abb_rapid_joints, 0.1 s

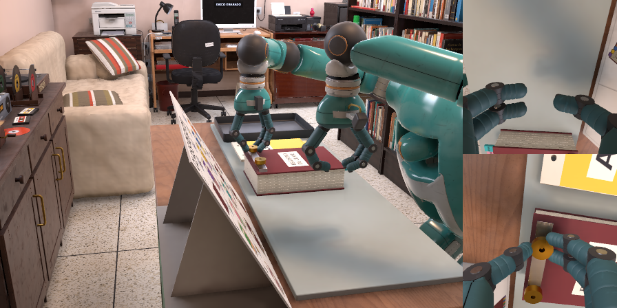R joints 125 47 -72 77 100 -101 -127, 571 -73 95, -1 -1 -100, -99 -11 1, 15, tips 0 -16 144, 12 15 146, -12 16 146. L joints 130 78 -76 97 -70 103 45, 509 248 146, -1 0 -100, 100 -9 -1, 27, tips 0 23 129, 12 -21 130, -12 -21 130. Torso joints 358. Base. Camera 932 1011 488, -26 -90 -34, -96 27 0
T_ROB_R: MoveAbsJ [125.3,46.6,-71.5,77.0,100.1,-100.6,-126.7], vmax, fine, tool0;
T_ROB_R: g_MoveTo 14.8;
T_ROB_R: Set_thumb [0.0,-16.1,144.4];
T_ROB_R: Set_index [11.5,15.2,145.6];
T_ROB_R: Set_middle [-11.5,16.4,146.1];
T_ROB_L: MoveAbsJ [129.5,77.8,-75.7,97.0,-69.8,102.7,45.3], vmax, fine, tool0;
T_ROB_L: g_MoveTo 27.5;
T_ROB_L: Set_thumb [0.0,23.1,129.5];
T_ROB_L: Set_index [11.5,-21.5,130.5];
T_ROB_L: Set_middle [-11.5,-21.5,130.5];
Set_torso [358.1];
Set_base [0.0,0.0,0.0];

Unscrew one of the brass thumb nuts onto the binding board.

T_ROB_R: MoveAbsJ [124.8,46.4,-70.5,77.2,99.3,-101.2,-153.7], vmax, fine, tool0;
T_ROB_R: g_MoveTo 0.0;
T_ROB_R: Set_thumb [0.0,3.2,135.3];
T_ROB_R: Set_index [11.5,-0.5,138.8];
T_ROB_R: Set_middle [-11.5,-0.6,139.1];
T_ROB_L: g_MoveTo 27.8;
T_ROB_L: Set_thumb [0.0,23.1,129.4];
T_ROB_L: Set_index [11.5,-22.3,130.7];
T_ROB_L: Set_middle [-11.5,-22.3,130.7];
